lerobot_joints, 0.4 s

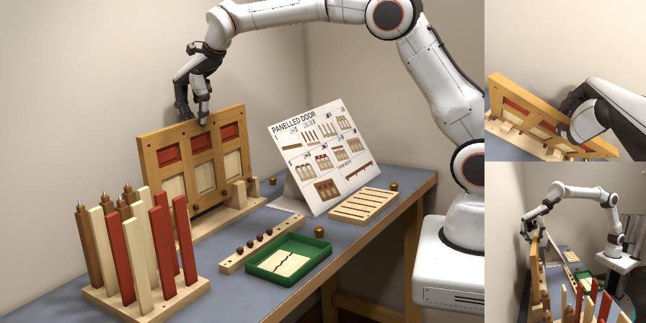R joints 6 24 69 -24 59 -1, 786 -83 328, 1 0 -100, 95 -30 1, 21, tips 21 44 177, 34 86 179, 9 86 178, -15 61 79, -31 59 73. Torso joints 471. Base. Camera 99 1050 610, 42 -85 -30, -91 -41 -11
{"j1.pos": 6.2, "j2.pos": 23.9, "j3.pos": 69.0, "j4.pos": -24.2, "j5.pos": 58.6, "j6.pos": -0.7, "grip.pos": 15, "thumb_x.pos": 21.1, "thumb_y.pos": 43.7, "thumb_z.pos": 176.9, "index_x.pos": 34.1, "index_y.pos": 85.6, "index_z.pos": 178.6, "middle_x.pos": 9.2, "middle_y.pos": 86.2, "middle_z.pos": 177.9, "ring_x.pos": -14.5, "ring_y.pos": 61.1, "ring_z.pos": 79.4, "little_x.pos": -31.4, "little_y.pos": 59.1, "little_z.pos": 72.5, "t1.pos": 471.4, "forward.pos": 0.0, "left.pos": 0.0, "turn_left.pos": 0.0}

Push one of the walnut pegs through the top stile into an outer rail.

{"j1.pos": 5.4, "j2.pos": 16.2, "j3.pos": 74.7, "j4.pos": -25.4, "j5.pos": 61.0, "j6.pos": -0.8, "grip.pos": 27, "thumb_x.pos": 21.1, "thumb_y.pos": 36.8, "thumb_z.pos": 176.9, "index_x.pos": 33.6, "index_y.pos": 95.5, "index_z.pos": 178.6, "middle_x.pos": 9.2, "middle_y.pos": 94.5, "middle_z.pos": 177.8, "ring_x.pos": -14.5, "ring_y.pos": 58.3, "ring_z.pos": 86.9, "little_x.pos": -30.4, "little_y.pos": 56.4, "little_z.pos": 79.4, "t1.pos": 471.5, "forward.pos": 0.0, "left.pos": 0.0, "turn_left.pos": 0.0}
